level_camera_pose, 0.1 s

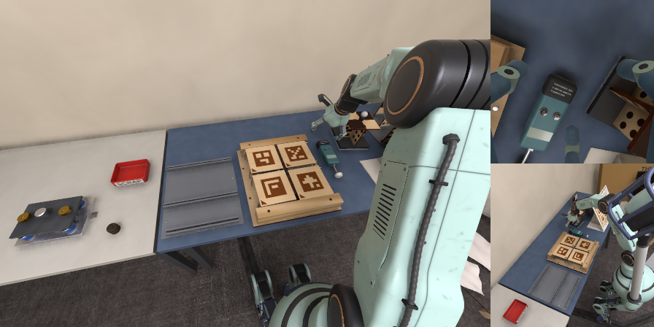R 352 520 593, 6 92 38, 99 -11 10, 100, tips 0 -58 147, 50 29 147, -50 29 147. Base. Head -12 53. Camera 627, 0 79 61, 100 0 0
R588630398506592538599489510100t500500500i500500500m500500500 B500500500 E500500

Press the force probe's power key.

R595630391515593534598481509100i500500499 E499500
